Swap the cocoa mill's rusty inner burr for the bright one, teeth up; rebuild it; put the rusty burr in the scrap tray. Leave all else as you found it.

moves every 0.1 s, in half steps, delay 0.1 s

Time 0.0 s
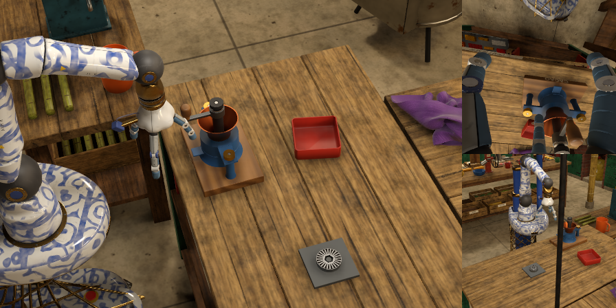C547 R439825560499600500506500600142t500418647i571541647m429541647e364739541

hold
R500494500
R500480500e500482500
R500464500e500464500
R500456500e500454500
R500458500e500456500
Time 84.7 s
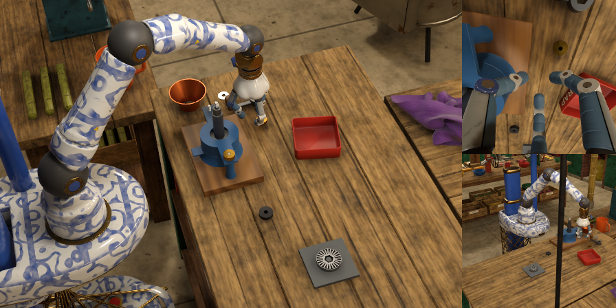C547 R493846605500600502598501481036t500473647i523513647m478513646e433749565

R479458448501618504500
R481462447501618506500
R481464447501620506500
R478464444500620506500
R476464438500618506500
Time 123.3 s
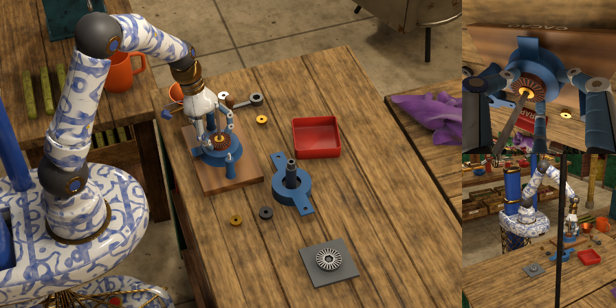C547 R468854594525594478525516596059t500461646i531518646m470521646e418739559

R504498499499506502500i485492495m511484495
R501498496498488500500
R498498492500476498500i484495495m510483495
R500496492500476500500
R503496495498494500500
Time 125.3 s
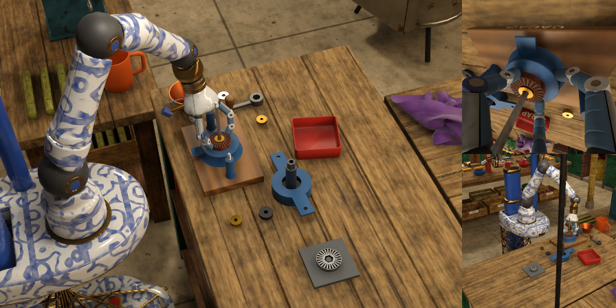C547 R468854594524595478525516595058t500461646i530517645m467520646e419739559

R503494495498498499500
hold
Ri488494496m512480493
hold
R502494493500490498500
R502494493500482498500
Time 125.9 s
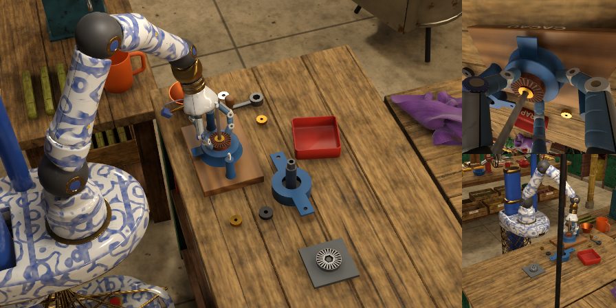C547 R468854594524594478524516596058t500461646i530518645m467520646e418739559

R503492495500496498500
R506492499500514498500t500514496i491491497
R508492500500524500500
R508492498500524500500
R505492497498506499500
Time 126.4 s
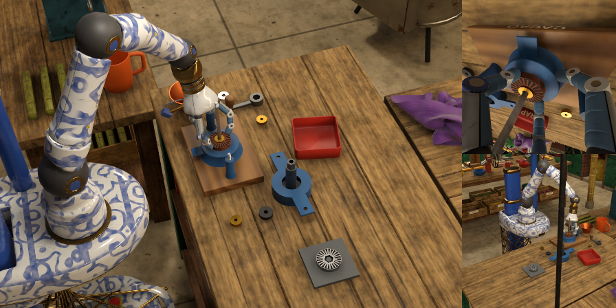C547 R468853594524595478526516595059t500461646i530517645m467519646e418739559

R502492493498486499500t500515496i488497497
R500492492500476498500t500514496i487497497m513480493
R500492492500478498500
R503492495500496498500i490493497
R506492499500514498500
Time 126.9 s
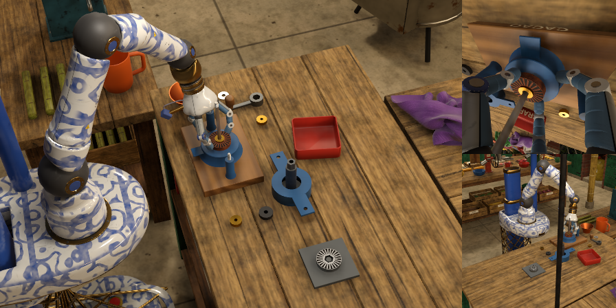C547 R468853594525595479518516597059t500461646i528520645m467519646e417738558

R508492500500524498500
R508492500500522498500
R505492497500506498500
R502492493498488499500
R500492492498476499500
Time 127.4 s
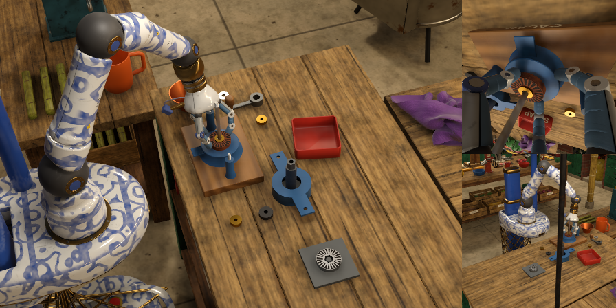C547 R468853594523595477530516594059t500461646i531516646m467520646e418739560

R500492492500478498500
R502492493500496498500
R506492499500514498500
R508492500500524498500i492491497m513481494
R508492500500522498500
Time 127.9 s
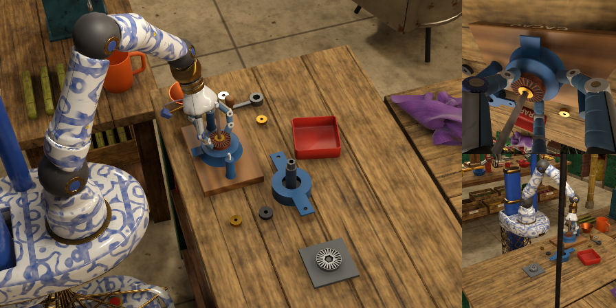C547 R468853594525594478522516596059t500461646i529519646m467519646e417738559

R505492497498504499500
R500492494498486499500i488497497m513480493
R500492492500478498500
R500492492500478498500
R503490495500494498500i490492496
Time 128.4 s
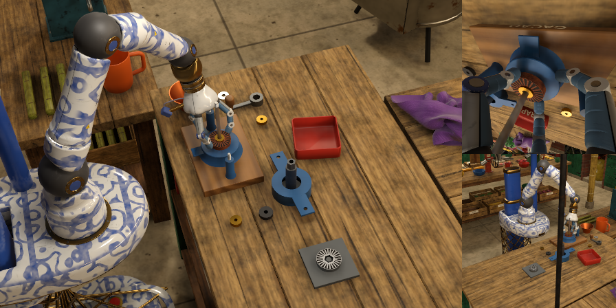C547 R468853594525594478522516596059t500461646i529519646m467520646e417738559

R506492499500514500500
R508492500498524500500i492490497m514481493
R508490500498524499500
R503490497500506498500i490495497m513480493
R500492494500486498500
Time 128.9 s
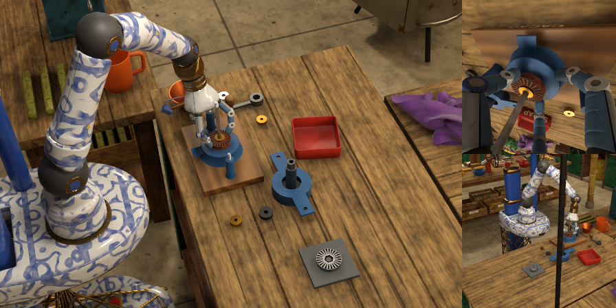C547 R468852594522594476530517594059t500461646i531515646m467520646e418739560

R498492492500476498500
R500492492500478498500
R501492496500494498500
R504492499498514499500
R506492500498524499500
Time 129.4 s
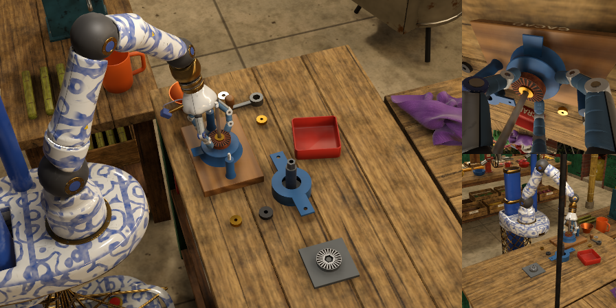C547 R468852594525595480518516597058t500461646i528518645m467520646e417737557

R506492500498524499500
R504494499500506498500
R501494496499486496500t500516496i492498498
R498492492499476496500t500514497
R499492494498478499500
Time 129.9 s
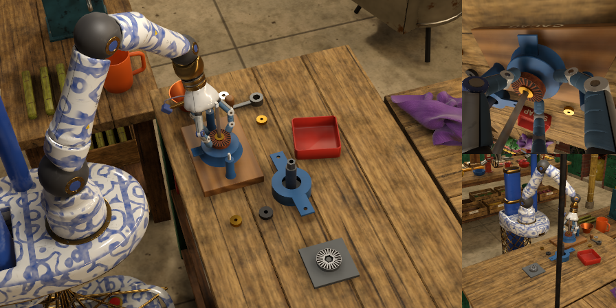C547 R468851594523595478526516595057t500461646i528516645m467519646e417738559

R501494498498496499500t500514496i494493498m514481493
R504494501500514498500
R504494501500524498500t500516495i495492498
R504492501498522499500
R502492500498506499500t500516495i492497498m514482493
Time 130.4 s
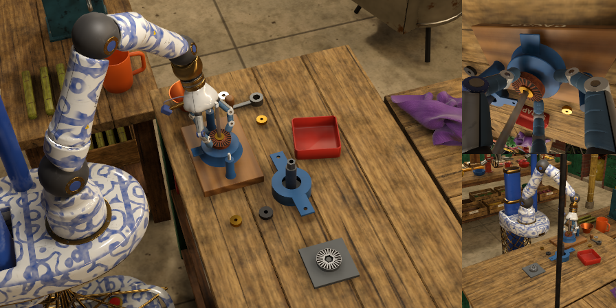C547 R468851594524595478527516595058t500461646i530516645m467519646e417738558

R497492497500486498500t500514496
R497492495500476498500
R497492495500478498500t500515496
R500494498500494498500t500514496i493494498m515481492
R502496501500514500500t500515496i489492496m515485494
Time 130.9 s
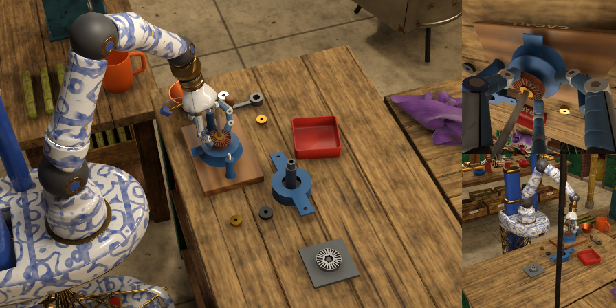C547 R468850594526594480518516597056t500462646i527517645m467518646e416737557

R504498507500524500500t500513497i487492495m516498496
R504498507500522500500t500513497i489494496m513501498
R501500506500510500500t500498502i511507505m492509505
R501502506500500500500t500497502m488512506
Rt500497502m485513506
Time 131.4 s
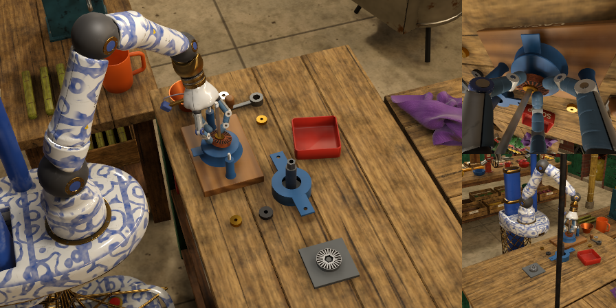C547 R468849594523594476531516594028t500470645i515509641m482508642e417738558

Rt500499501m495505502
R500500500t500499501i503501501
Rt500494500i507504501m496501500
Rt500487499i511506500m491504499
Rt500487499i510506500m491505499
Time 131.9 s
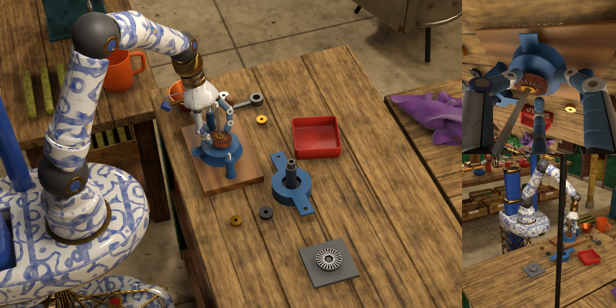C547 R468850594523594476530516594055t500463648i529517647m469518647e417738559

Rt500494499
Rt500500499
Rt500502500
R500496500
R500492500i501500500
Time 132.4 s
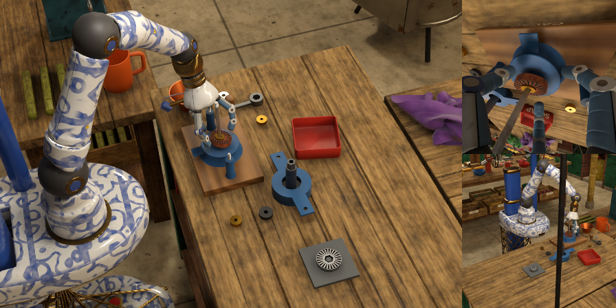C547 R468850594523594476530516594075t500454646i539523647m461523646e417738559

R500490498500498500500
R500488498500494500500
R500502498500492500500
R500520498498492500500
R500524500498494500500
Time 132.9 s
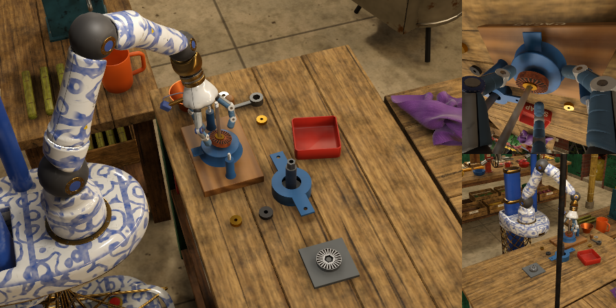C547 R468849594524594477526516595076t500454647i540523647m460523646e416737558

hold
hold
hold
R502502500495500505500
R502504500492498510500t500502500i498499500m501499500
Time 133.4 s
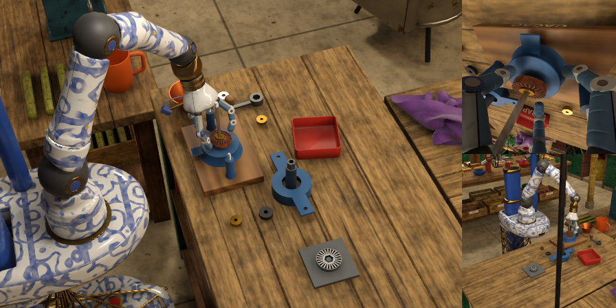C547 R468851594524594477525517595076t500454647i540523647m460523646e417738559

R502508500489498513500t500505499i494497499m505497499
R500508500488500511500t500502500i499499500m501499500
hold
R498502500497500503500
hold
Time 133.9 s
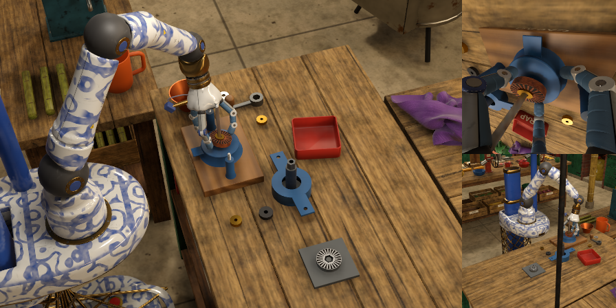C547 R468853594517594469522527594072t500457647i538521647m461523646e422741562

R500502500t500501500i498499500m501499500
Rt500506499i493496499m507496499
Rt500511498i486492497m514492498
Rt500515496i481489494m520488495
R500500498t500499501i502502501m502498501
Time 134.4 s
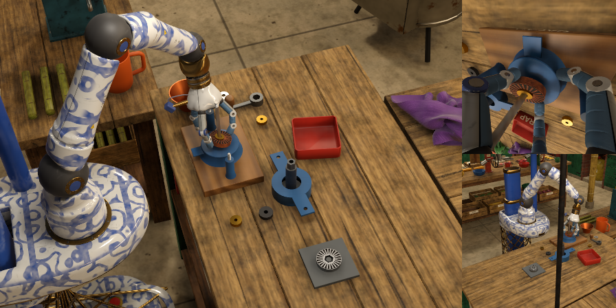C547 R468853594516594469522527594062t500461646i532518646m465522646e422742562

Rt500498501i504503501
Rt500504499i495497499m506494499
Rt500512497i485491496m514490496
Rt500517495i479488493m520486493
Rt500516496
Ri482490494m519486494
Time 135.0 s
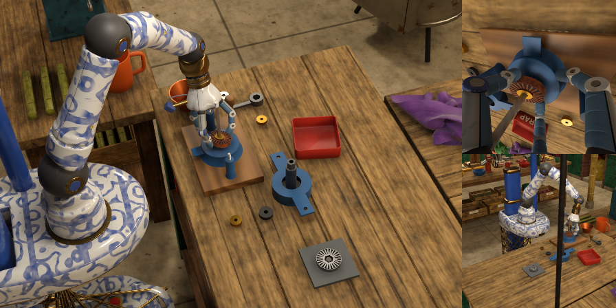C547 R468853594516594469522527594059t500462646i530518646m466522646e422742562

Ri483490494
hold
hold
R503500495500492500500
R502500493500488500500
R505498495500500500500
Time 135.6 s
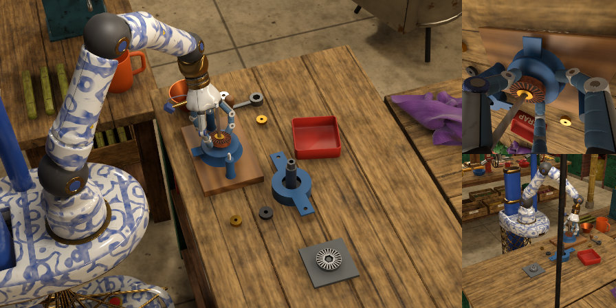C547 R468853594517594470519526595058t500463646i529518646m467522646e422741562

R508498498498516500500i484488494m518485494
R510498500498524500500
R508498500498522500500
R505498497500504500500i481492494m513482495
R502496493500486500500
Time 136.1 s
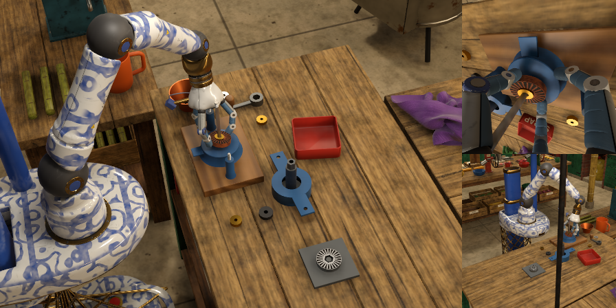C547 R468853594513594468531527591057t500463646i532514646m470523646e423742563

R500496492500476498500i479494494m512481495
R500496492498478499500
R505496495498496499500i482490494m515481494
R508496498500514500500i485488494m516481493
R510496498500524500500
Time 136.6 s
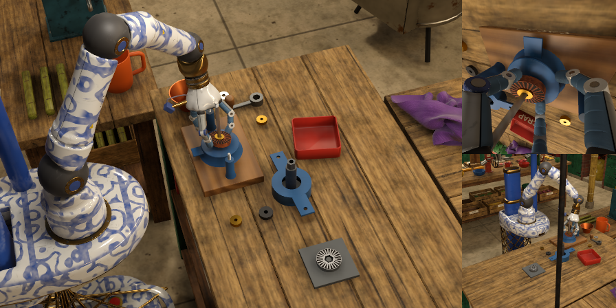C547 R468853594516594470521527594058t500463646i529518646m467522647e422741562

R510496498500522500500
R505496497498506499500i482492494
R502494493500486498500i481494494m515480493
R502494491500476498500
R502494491500478498500
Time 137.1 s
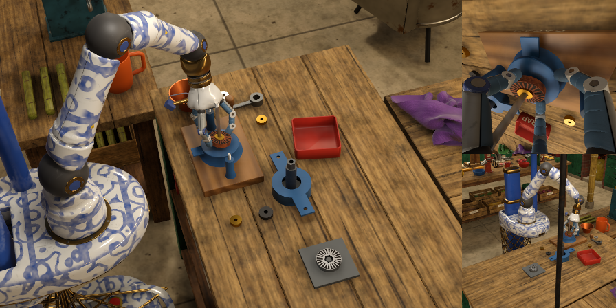C547 R468852594515594469524527593058t500463646i530517646m467522647e422742562

R505494495498496499500
R507494496498514499500i484488494m515480493
R510494498500524498500
R510494498500522498500
R505494497500506498500i482493494
